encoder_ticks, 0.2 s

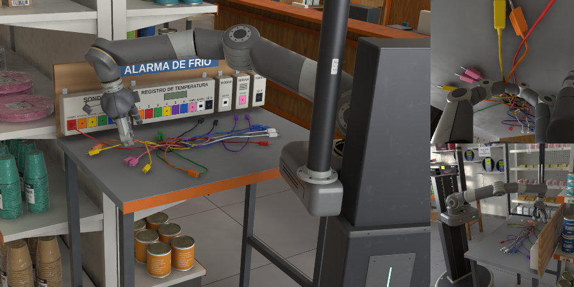R joints -34 73 59 49 -99 115 43, 488 535 37, 1 -26 -96, 100 -9 4, 0, tips 0 -5 156, 30 125 157, 0 12 157, -30 126 156. Torso joints 728. Camera -1175 636 687, 91 -20 -36, -20 -98 4
1662,2881,2720,2608,917,3358,2536,0,0,-5,156,30,125,157,0,12,157,-30,126,156,728

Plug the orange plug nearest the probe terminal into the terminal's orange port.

1668,2869,2726,2638,923,3354,2559,0,0,14,141,30,127,155,0,-19,136,-30,126,156,728
